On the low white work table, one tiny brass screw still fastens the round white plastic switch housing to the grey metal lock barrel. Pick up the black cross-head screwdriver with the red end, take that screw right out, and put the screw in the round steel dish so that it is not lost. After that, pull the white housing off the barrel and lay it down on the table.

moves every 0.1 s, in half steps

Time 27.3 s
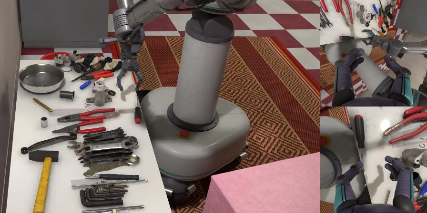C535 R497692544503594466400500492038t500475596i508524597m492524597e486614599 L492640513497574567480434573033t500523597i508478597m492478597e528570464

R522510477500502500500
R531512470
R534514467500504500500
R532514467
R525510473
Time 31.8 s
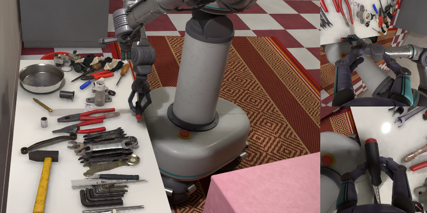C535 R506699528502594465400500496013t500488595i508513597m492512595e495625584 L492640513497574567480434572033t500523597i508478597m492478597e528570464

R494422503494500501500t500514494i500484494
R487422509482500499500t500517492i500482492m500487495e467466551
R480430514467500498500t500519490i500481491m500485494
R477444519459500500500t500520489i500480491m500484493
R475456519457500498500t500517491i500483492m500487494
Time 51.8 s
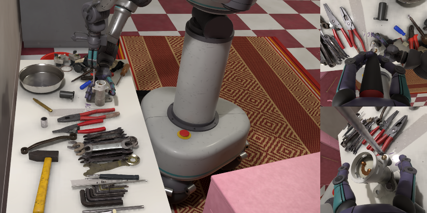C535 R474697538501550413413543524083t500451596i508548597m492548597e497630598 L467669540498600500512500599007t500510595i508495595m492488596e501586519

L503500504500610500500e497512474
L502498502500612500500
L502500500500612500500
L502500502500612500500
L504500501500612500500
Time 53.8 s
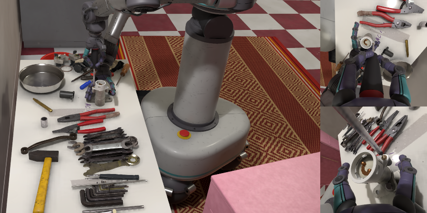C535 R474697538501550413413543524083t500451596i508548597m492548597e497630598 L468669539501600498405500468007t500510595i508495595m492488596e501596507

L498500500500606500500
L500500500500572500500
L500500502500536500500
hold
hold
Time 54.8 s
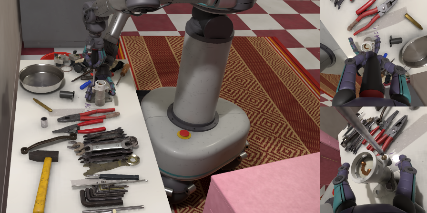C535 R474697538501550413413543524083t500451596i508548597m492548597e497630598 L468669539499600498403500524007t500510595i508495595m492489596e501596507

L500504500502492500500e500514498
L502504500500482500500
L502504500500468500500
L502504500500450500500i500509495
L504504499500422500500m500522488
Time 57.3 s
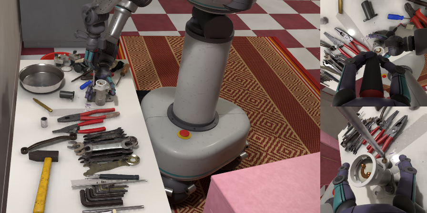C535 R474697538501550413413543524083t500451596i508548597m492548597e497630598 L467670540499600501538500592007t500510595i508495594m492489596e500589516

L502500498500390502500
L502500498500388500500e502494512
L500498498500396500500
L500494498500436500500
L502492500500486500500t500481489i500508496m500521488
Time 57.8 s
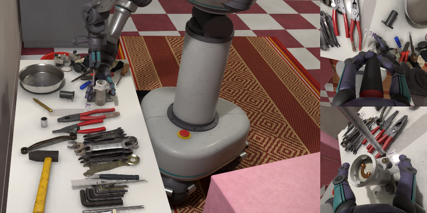C535 R474697538501550413413543524083t500451596i508548597m492548597e497630598 L467670540498600499460500592007t500510595i508495594m492489596e501587520

L502494502500546500500
L500496502500592500500
L500498502500612500500
L500498502500616500500
L503500504500616500500
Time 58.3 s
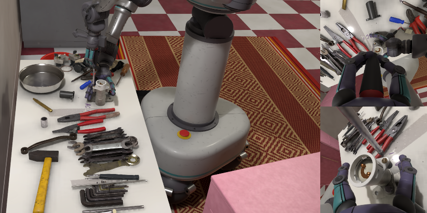C535 R474697538501550413413543524083t500451596i508548597m492548597e497630598 L467669540499600501547500588007t500510595i508495594m492489596e501587517

L505500503500616500500e497514476
L504500501500616500500
L504500499500616502500
L504500499500616502500
L504500499500616500500
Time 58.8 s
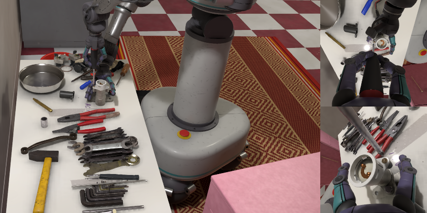C535 R474697538501550413413543524083t500451596i508548597m492548597e497630598 L468669541500600502600500497007t500510595i508495594m492489596e500590512

L504500501500616500500e499518486
L504498499500616500500
L504498497500616500500
L502500498500616500500
L502500498500616500500
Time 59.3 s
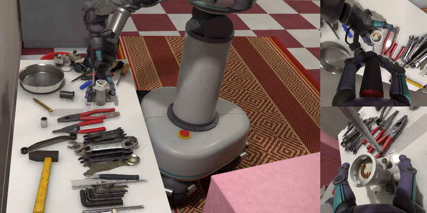C535 R474697538501550413413543524083t500451596i508548597m492548597e497630598 L469669540502600501543500410007t500510595i508495594m492489596e500593509

L502500498500618500500e502510491
L502500498500618500500
L502500498500616500500
L500500498500616500500e503508493
L500500498500616500500
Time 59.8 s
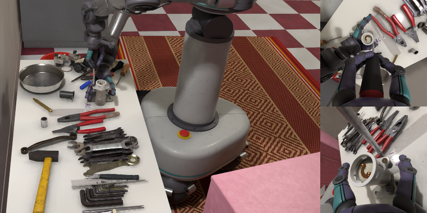C535 R474697538501550413413543524083t500451596i508548597m492548597e497630598 L469669539502600499438501421007t500510595i508495594m492489596e501595507

L500500498500616502500
L498498498500616502500
L498498498500616500500e501508496
L498500500500610500500
L500500500500576500500
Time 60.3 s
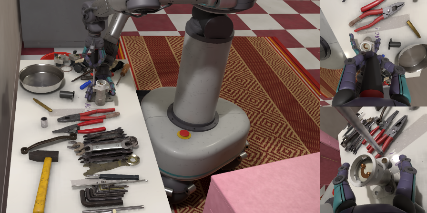C535 R474697538501550413413543524083t500451596i508548597m492548597e497630598 L468669539500600498401500514007t500510595i508495594m492489596e501597506

L500500502500538502500
hold
L500500500500502500500
hold
L502498500
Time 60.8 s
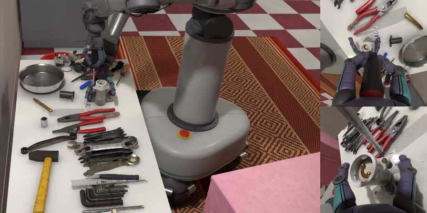C535 R474697538501550413413543524083t500451596i508548597m492548597e497630598 L468669539500600498403500524007t500510595i508495594m492489596e501597506

hold
hold
L503500504
L505500505
L505500505
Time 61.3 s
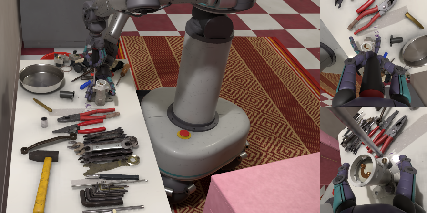C535 R474697538501550413413543524083t500451596i508548597m492548597e497630598 L468669540500600498403500523007t500510595i508495594m492489596e501596506

L503500504
hold
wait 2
L500502502
L500504502
L500504500500492500500
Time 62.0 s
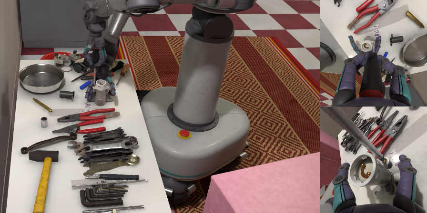C535 R474697538501550413413543524083t500451596i508548597m492548597e497630598 L468669540500600498403500524007t500510595i508495594m492489596e501597507

L500502500500482500500
L502502500500476500500
L502502500500476500500
L504502499498478500500
L502502500498478500500e502506498
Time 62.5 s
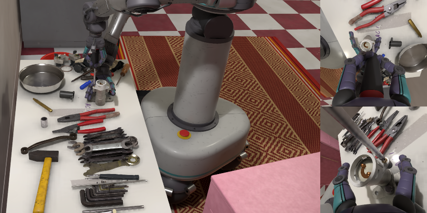C535 R474697538501550413413543524083t500451596i508548597m492548597e497630598 L469670540500600498400500504007t500510595i508495594m492489596e501597507

L502502502500478500500
L502502500500476500500
L502502500500476500500
L502504500500478500500
L502504500500478500500
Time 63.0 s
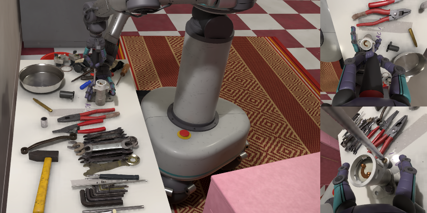C535 R474696538500550413413543524083t500451596i508548597m492548597e497630598 L469670540501600498402500482007t500510595i508495594m492489596e501597507

L502504500500478500500
L502504500500478500500
L502504500500482500500
L502504500500490500500
hold
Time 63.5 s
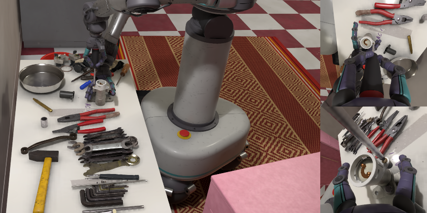C535 R474697538501550413413543524083t500451596i508548597m492548597e497630598 L469670540501600498406500466007t500510595i508495594m492489596e501597507

hold
L502504502500480500500
L502506502500460500500
L502506502500444500500
L504504501500430500500e498504502
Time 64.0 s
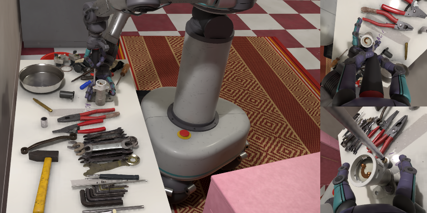C535 R474696538500550413413543524083t500451596i508548597m492548597e497630598 L469670541501600499418500442007t500510595i508495594m492489596e501596508

L504504501500410500500
L504506501500394500500t500480488m500522487
L503504504500386500500e500502502
L503504504500384498500
L502504502500384498500
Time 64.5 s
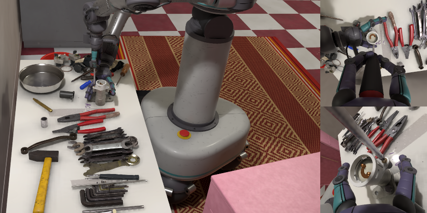C535 R474696538500550413413543524083t500451596i508548597m492548597e497630598 L469670541502600500502500400007t500510595i508495594m492489596e501596508

L500504502500386500500
L501504504500386500500
L500504502500386500500e501496504
L500504502500386500500
L500504502502384500500
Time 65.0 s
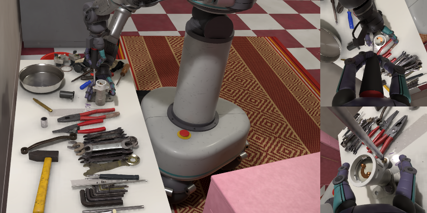C535 R474696538500550413413543524083t500451596i508548597m492548597e497630598 L469670542501600501584500445007t500510595i508495594m492489596e500593510

L498504500500384500500
L498504500500386500500
L498504500500386500500e500494512
L500504500500384500500
L500504498500384500500
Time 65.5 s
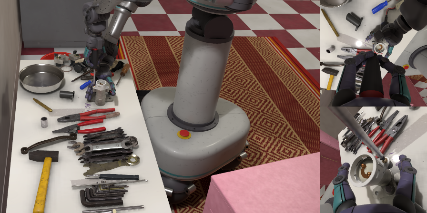C535 R474697538501550413413543524083t500451596i508548597m492548597e497630598 L468670542499600501582500558007t500510595i508495594m492488596e500590514

L500504498500386500500e501496514
L500504498500386500500
L500504498500384502500
L502504498500384502500
L502504498500394500500
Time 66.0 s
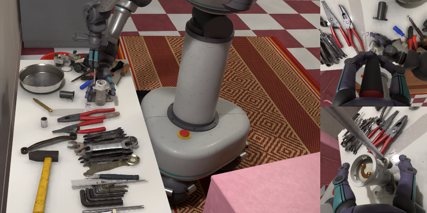C535 R474696538500550413413543524083t500451596i508548597m492548597e497630598 L468670541498600500487500599007t500510595i508495594m492488596e501587519

L502500498500434500500
L502496500500484500500e499498494
L500496502500544500500
R502500500 L500496502500592500500
L501498504500612500500
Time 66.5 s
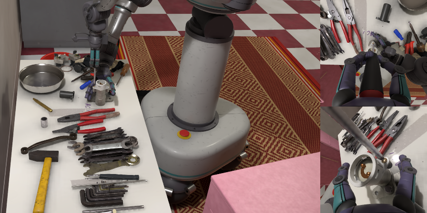C535 R474697538501550413413543524083t500451596i508548597m492548597e497630598 L468669541498600500494500600007t500510595i508495594m492488596e501587518

L503500504500616500500
L502500502500616502500
L502500502500616500500e499516476
L504500501500616500500
L504500501502616500500
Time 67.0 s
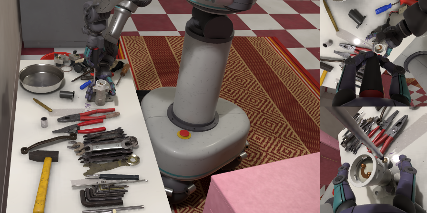C535 R474697538501550413413543524083t500451596i508548597m492548597e497630598 L468669542499600501587500550007t500510595i508495594m492488596e500590513

L504498501500616500500
L504500499500616500500
L504500499500616500500
L504500499500616500500e501516485
L504500497500616500500
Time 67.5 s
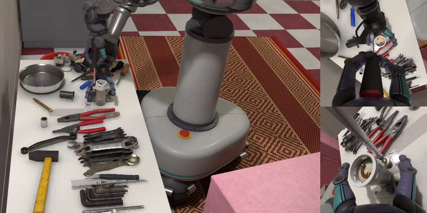C535 R474697538500550413413543524083t500451596i508548597m492548597e497630598 L469669542501600502584500445007t500510595i508495594m492488596e500593510

L502500498500616500500
L504500497500616500500
L502498498500616500500
L502498498500616500500e502508491
L502500498500618500500
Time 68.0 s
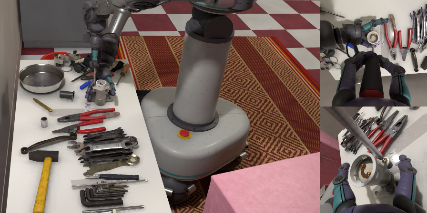C535 R474697538501550413413543524083t500451596i508548597m492548597e497630598 L469669541502600500500500400007t500510595i508495594m492488596e501595508

L500500498500616500500
L498500498500616500500
L498500498500616500500e503510493
L500500498500616502500
L500500498500616502500
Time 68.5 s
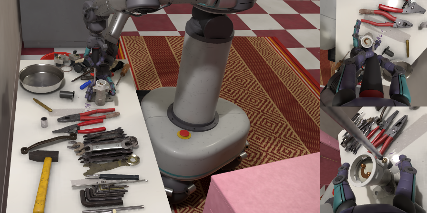C535 R474697538501550413413543524083t500451596i508548597m492548597e497630598 L469669540501600498406500465007t500510595i508495594m492488596e501597507

L498498500500610500500
L498500500500576500500
L500500500500538500500
L502500500500514500500
hold
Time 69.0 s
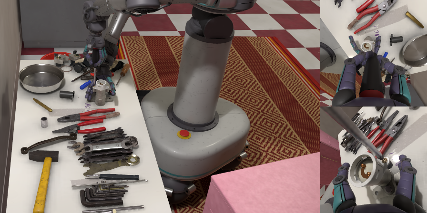C535 R474697538501550413413543524083t500451596i508548597m492548597e497630598 L469669540500600498403500524007t500510595i508495594m492488596e501597507

hold
L500502500
L500504500500498500500
L502504500500486500500
L502502500500472500500e502504498
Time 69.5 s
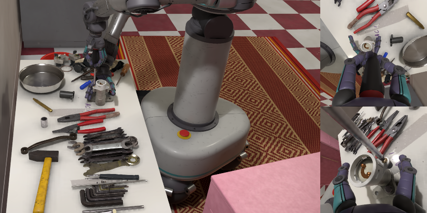C535 R474697538501550413413543524083t500451596i508548597m492548597e497630598 L468670540500600498402500520007t500510595i508495594m492488596e501597507

L502502500500460500500
L502504500500448500500
L502504500500438500500
L504504499500428500500e500504500
L504504501500410500500
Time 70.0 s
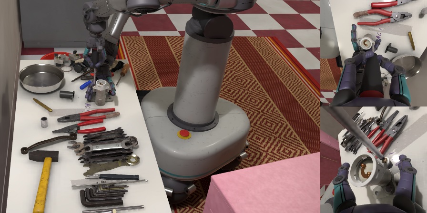C535 R474697538500550413413543524083t500451596i508548597m492548597e497630598 L469670540501600498405500468007t500510595i508495594m492488596e501597507

L504504501500392500500
L502504502500386500500e499500504
L503506504500386500500
L503504504500386498500
L503504504500384498500e499500506
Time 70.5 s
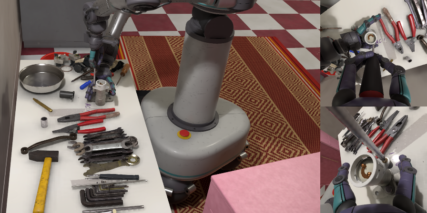C535 R474697538500550413413543524083t500451596i508548597m492548597e497630598 L469670541502600500480500402007t500510595i508495594m492489596e501596508

L502504502500384500500
L502504502500386500500
L500504502500386500500e499496506
L500504502500384500500
L500504502500384500500
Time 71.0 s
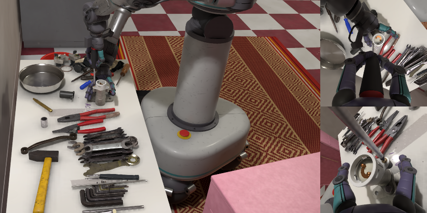C535 R474697538500550413413543524083t500451596i508548597m492548597e497630598 L469670542501600502577500436007t500510595i508495594m492488596e500593510

L498504502500386500500e499500506
L498504502500386500500
L498504500500384500500
L498504500500384500500
L500504500500384500500
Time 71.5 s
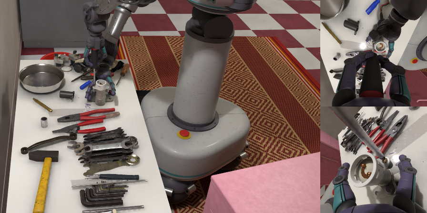C535 R474697538501550413413543524083t500451596i508548597m492548597e497630598 L468670542499600502592500539007t500510595i508495594m492488596e500591513

L500504498500386500500
L500504498500386500500e500496512
L500504498500384500500
L500504498500384500500
L502504498500386502500
